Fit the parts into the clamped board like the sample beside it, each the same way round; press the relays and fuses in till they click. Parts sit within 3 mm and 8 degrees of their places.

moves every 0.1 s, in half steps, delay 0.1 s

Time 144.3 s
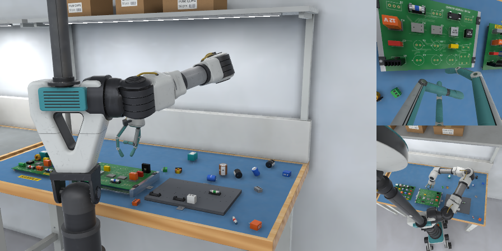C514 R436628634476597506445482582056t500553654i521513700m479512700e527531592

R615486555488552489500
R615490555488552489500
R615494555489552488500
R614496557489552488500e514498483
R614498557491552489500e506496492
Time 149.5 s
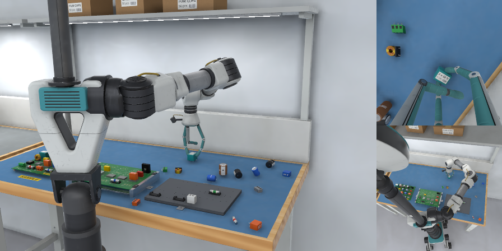C514 R502639666500600500546500589055t500553654i522511702m478510701e532535588

R497498498i494499499
hold
hold
R497488498
R498478499
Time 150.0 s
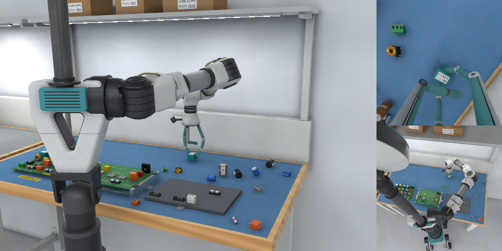C514 R502639666500600500546500589055t500553654i522511702m478510702e532535588

R498466499
R498460499
R497466498
hold
hold
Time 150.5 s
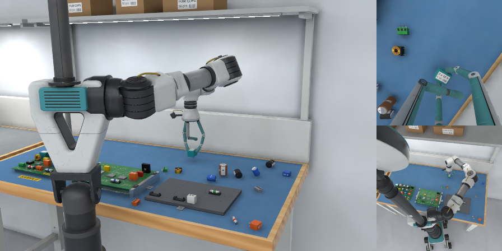C514 R502634666500600500546500589056t500553654i523511702m479511702e533533587

hold
hold
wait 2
R468494490501512498500
R436490480501526498500
R401486470501540498500e483480515
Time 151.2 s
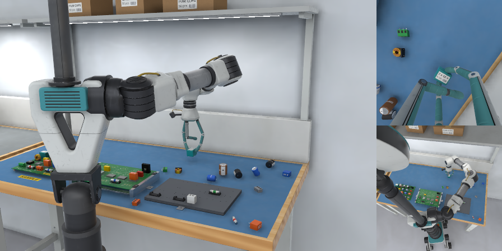C514 R500633665500600500549500587056t500553654i523511702m478511702e533533587

R383484465500550500500e472472522
R373484463500554500500
R371484462500556500500
R371482462500556500500
R371482462502556501500
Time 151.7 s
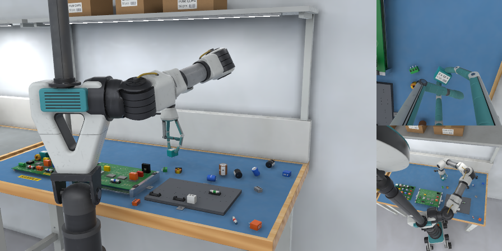C514 R475631658501600500577500564056t500553654i523511702m479511702e526527591

R371484462501556503500e448474537
R371484462499556502500e442472538
R371482462500558500500
R371484462500558500500
R371484462500556500500
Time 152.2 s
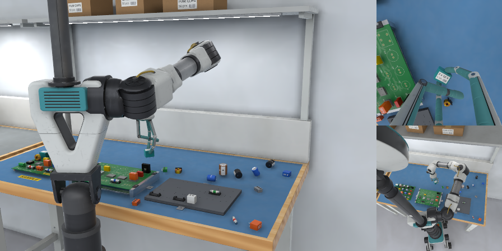C514 R448628651500600500596500528056t500553654i523511702m479511702e514521600

R373484463501556503500
R371484462501556503500
R373484463502558501500e410476532
R374486464500558500500e401476531
R379490464500556500500e401478526
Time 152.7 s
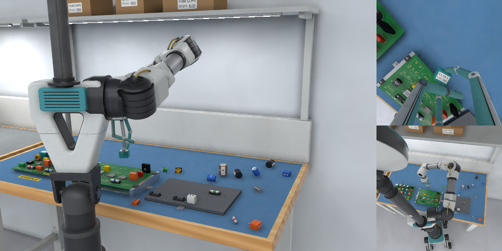C514 R422625643500600500599500487056t500553654i523511702m479511702e497516608

R394498468500548500500
R415508472500538500500
R444522483501524503500
R468532490501514503500
R489526495
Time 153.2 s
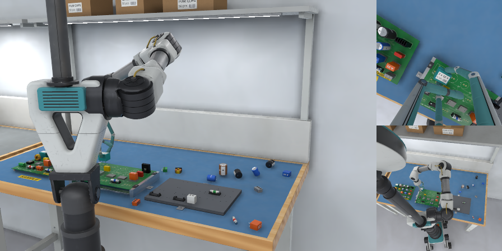C514 R403627638500600500591500459056t500553654i523511702m479511702e479513612

hold
hold
hold
hold
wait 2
R497500498499500497500
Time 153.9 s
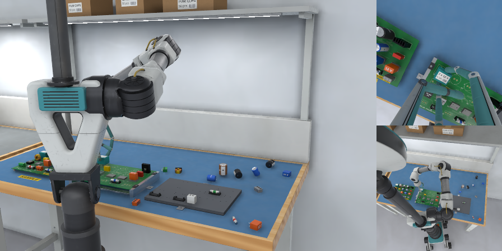C514 R402630638499600500591501458056t500553654i523511702m479511702e478515613

R496502499
R496504499
R496504499
R498504496
R498504496
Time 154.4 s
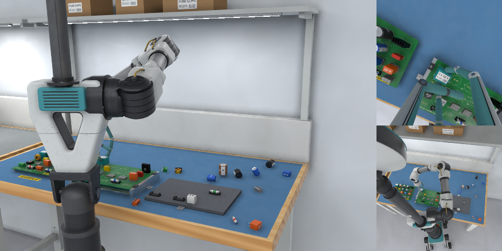C514 R402631638500600500591500458056t500553654i523511702m479511702e477516613

R498504496
hold
R497502498
hold
hold
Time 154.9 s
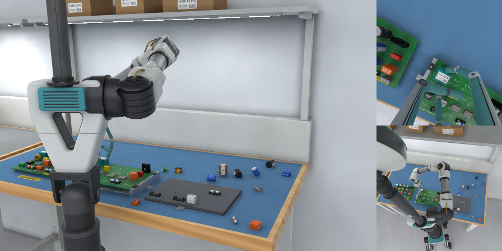C514 R402632637500600500591500458056t500553654i523511702m479511702e476516614

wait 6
R498500499
R498502499
R499504497
hold
hold
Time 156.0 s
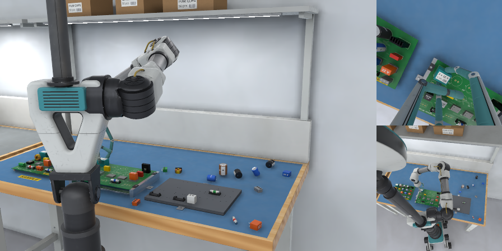C514 R402633638500600500591500458056t500553654i523511702m478511702e476517614

hold
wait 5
Ri507504500m493504500
Ri508505500m492505500
Ri509505500m491505500
R497500498i502502499m497502499
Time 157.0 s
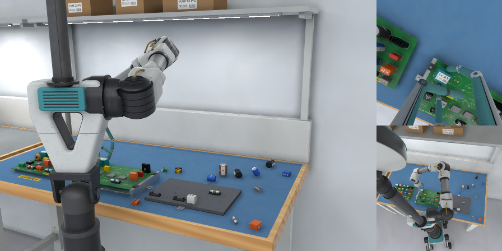C514 R402633637500600500591500458065t500553654i529515702m472515702e476517614

Ri498500498m502500498
Ri496499498
hold
Ri499500499
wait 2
R509472497503504499500
R528450495507510500500
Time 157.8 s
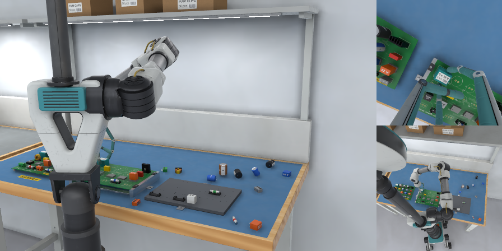C514 R402633637500600500591500458064t500553654i527515699m473515700e476517614

R562450487517524500500e554436464
R594470480524538500500e578442457
R615488478529546503500e599458452
R624496476531548504500e616484452
R625498477531548507500e626506448
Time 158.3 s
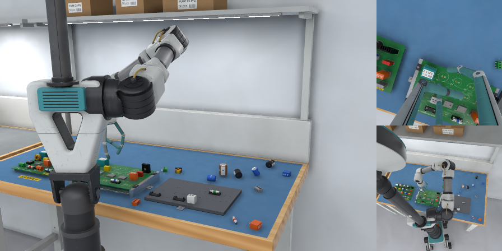C514 R416627636501599512581507442064t500553654i527515699m473515700e488507607

R624498476533548508500e631524445
R624498476534548511500e640542434
R622498478534548514500e636544424
R624500476533548516500e640560410
R625502477535546517500e639572394
